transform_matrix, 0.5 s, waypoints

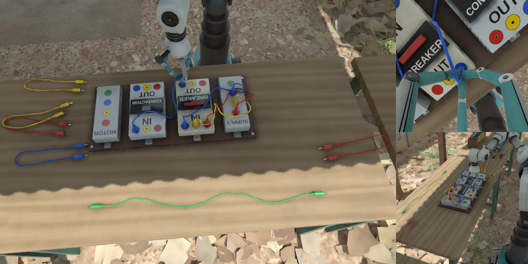R 460 -182 87, 0 0 -100, -96 -29 0, 2, tips 0 -9 198, 5 3 198, -5 3 198. Base. Camera 1069 -156 876, -44 2 -90, 8 100 -2
matrix: 0.286 -0.958 -0.002 0.460 -0.958 -0.286 0.003 -0.182 -0.004 0.001 -1.000 0.087; gripper: 0.002; thumb: 0.000 -0.009 0.198; index: 0.005 0.003 0.198; middle: -0.005 0.003 0.198
base: 0.000 0.000 0.000

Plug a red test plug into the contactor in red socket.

matrix: 0.286 -0.958 0.003 0.458 -0.958 -0.286 0.005 -0.182 -0.004 -0.004 -1.000 0.176; gripper: 0.025; thumb: 0.000 -0.019 0.199; index: 0.016 0.010 0.200; middle: -0.017 0.010 0.200
